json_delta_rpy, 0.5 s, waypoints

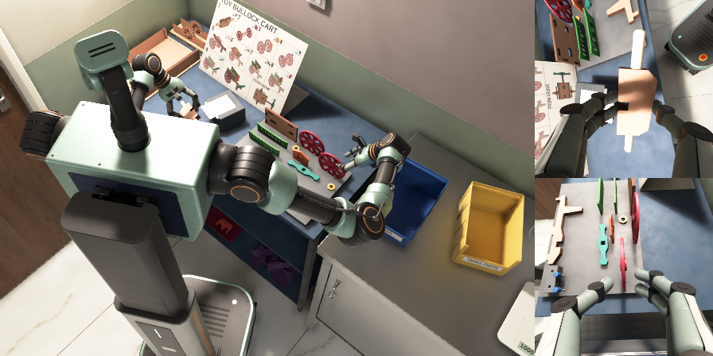R 472 -460 132, 27 51 -82, 88 -47 0, 28, tips 0 -23 145, 12 23 146, -12 23 146. L 555 104 165, 9 -48 -87, -68 61 -40, 42, tips 0 45 146, 12 -14 146, -12 -14 146. Base. Camera -459 -390 1367, 54 12 -83, 21 -98 0

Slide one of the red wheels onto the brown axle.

{"right": {"position": {"x": 0.0, "y": 0.2, "z": 0.1}, "grip": 0.22, "thumb": {"thumb_x": 0.0, "thumb_y": -0.4, "thumb_z": 0.7}, "index": {"index_x": 0.0, "index_y": 0.1, "index_z": -0.1}, "middle": {"middle_x": 0.0, "middle_y": 0.1, "middle_z": -0.1}}, "left": {"position": {"x": 11.9, "y": -36.5, "z": 3.9}, "rotation": {"roll": -2.9, "pitch": 21.3, "yaw": 26.0}, "grip": 0.21, "thumb": {"thumb_x": 0.0, "thumb_y": -23.6, "thumb_z": -3.9}, "index": {"index_x": 0.0, "index_y": 16.3, "index_z": -7.0}, "middle": {"middle_x": 0.0, "middle_y": 16.3, "middle_z": -7.0}}, "base": {"forward": -0.1, "left": -0.1, "turn_left": 0.0}}
